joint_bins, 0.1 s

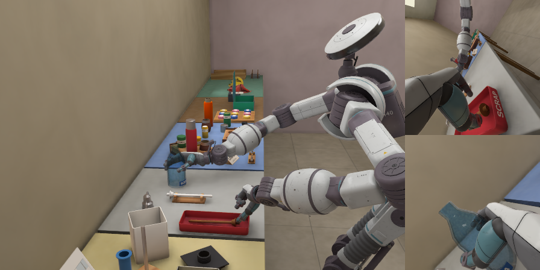R joints 90 16 -96 75 144 23 13, 862 242 99, 20 95 -23, 98 -20 1, 75, tips 25 11 153, 32 105 154, 7 107 155. L joints 125 123 -132 132 107 -18 -86, 400 447 75, 54 7 -84, -50 83 -25, 34, tips 23 -20 153, 21 -94 155, 9 -54 92. Torso joints 467. Base. Camera -212 1682 848, 50 -81 -31, -85 -52 -3

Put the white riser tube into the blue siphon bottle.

128 128 128 129 128 129 128 128 128 128 128 128 128 128 128 128 128 125 114 136 122 127 121 147 64 128 128 128 128 128 128 128 128 128 128 128 128 128
